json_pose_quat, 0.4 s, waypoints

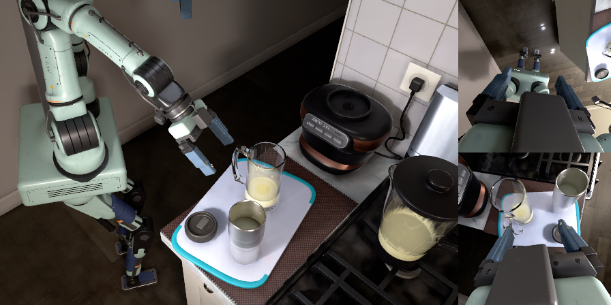R 268 -429 197, 49 -43 -76, -66 -76 1, 94. L 296 -18 353, 0 0 -100, 0 -100 0, 94. Camera 77 -1032 868, 23 65 -72, 95 -32 2
{"right": {"position": [0.268, -0.429, 0.197], "rotation": [0.125, 0.879, -0.327, 0.323], "gripper": 0.094}, "left": {"position": [0.296, -0.018, 0.353], "rotation": [0.001, 1.000, 0.000, 0.002], "gripper": 0.094}}

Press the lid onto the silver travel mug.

{"right": {"position": [0.188, -0.469, 0.134], "rotation": [0.069, 0.929, -0.303, 0.200]}}
